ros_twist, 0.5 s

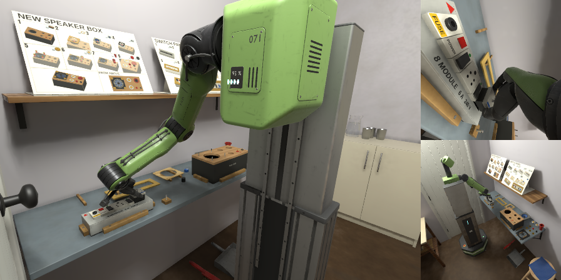R 120 -511 837, -71 -4 -71, 4 -100 2, 25, tips 15 19 124, 15 73 125, 6 45 62, -10 43 56. Base. Camera 466 256 1271, -68 -69 -25, -72 70 3

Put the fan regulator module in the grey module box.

twist: {linear: {x: -0.001, y: 0.000, z: -0.027}, angular: {x: 0.00, y: 0.00, z: 0.00}}
gripper: {position: 0.010}
thumb: {thumb_x: 0.000, thumb_y: 0.000, thumb_z: 0.000}
index: {index_x: 0.000, index_y: 0.000, index_z: 0.000}
middle: {middle_x: 0.000, middle_y: 0.000, middle_z: 0.000}
ring: {ring_x: 0.000, ring_y: 0.000, ring_z: 0.000}
cmd_vel: {linear: {x: 0.000, y: 0.000}, angular: {z: 0.000}}
